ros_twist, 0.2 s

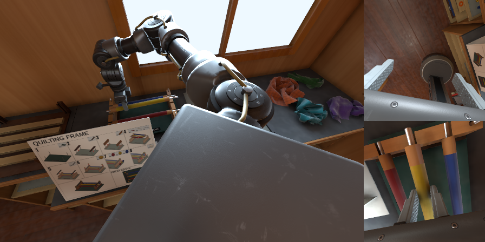R 579 -407 140, 3 3 -100, 64 -77 0, 23. L 539 332 417, 0 0 -100, 0 -100 0, 110. Base. Head -64 53. Camera 83 -68 695, 26 -55 -80, -90 -44 0

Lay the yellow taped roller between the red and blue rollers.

right_twist: {linear: {x: -0.003, y: -0.004, z: -0.024}, angular: {x: 0.00, y: 0.01, z: 0.02}}
right_gripper: {position: 0.000}
left_twist: {linear: {x: 0.000, y: 0.000, z: 0.000}, angular: {x: 0.00, y: 0.00, z: 0.00}}
left_gripper: {position: 0.110}
cmd_vel: {linear: {x: 0.000, y: 0.000}, angular: {z: 0.00}}
head: {pan: 0.00, tilt: 0.00}
